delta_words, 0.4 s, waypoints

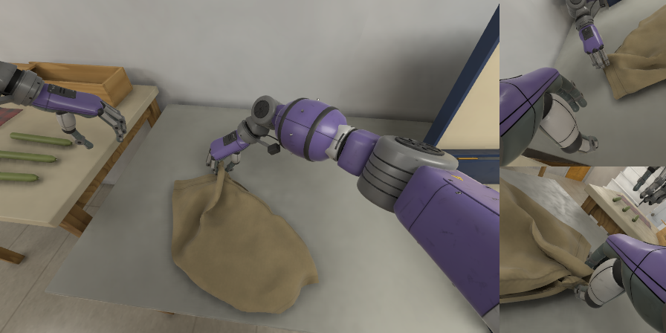R -76 476 383, -13 99 3, -98 -12 -18, 4, tips 16 42 121, 22 60 125, 4 61 124, -13 58 122. L -345 334 362, 0 100 0, -90 0 -43, 50, tips 15 -14 124, 21 -79 125, 4 -79 125, -13 -79 122. Base. Head 0 50. Camera 516, 0 77 64, 100 0 0

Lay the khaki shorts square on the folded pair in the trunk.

R left 4 up 20 away 2 tipright 1 close 4t501508497i499492497m500498499r500501500 L close 1t500499500i500500500m500501500r500500500 E500500
